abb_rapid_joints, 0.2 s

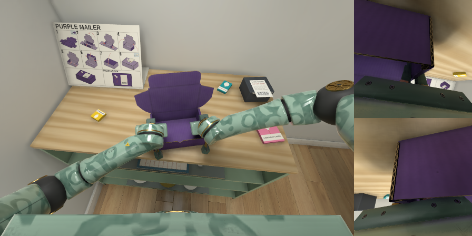R joints 79 23 -122 100 40 -74 122, 496 -105 823, 63 2 -78, -15 98 -9, 22. L joints 28 20 -59 105 24 -104 98, 466 106 840, 63 13 -76, -13 99 6, 10. Torso joints 372. Base. Head 0 55. Camera 124 0 1398, 57 0 -82, 0 -100 0
T_ROB_R: MoveAbsJ [78.9,23.4,-121.8,99.6,40.4,-73.7,122.1], vmax, fine, tool0;
T_ROB_R: g_MoveTo 22.4;
T_ROB_L: MoveAbsJ [28.0,19.8,-58.8,104.8,24.3,-104.1,98.5], vmax, fine, tool0;
T_ROB_L: g_MoveTo 9.6;
Set_torso [372.4];
Set_base [0.0,0.0,0.0];
Set_head [0.1,55.1];

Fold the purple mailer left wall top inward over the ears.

T_ROB_R: MoveAbsJ [77.1,23.1,-122.2,98.1,36.8,-73.7,123.9], vmax, fine, tool0;
T_ROB_L: MoveAbsJ [28.2,18.5,-58.7,103.5,24.4,-106.0,98.4], vmax, fine, tool0;
T_ROB_L: g_MoveTo 4.8;
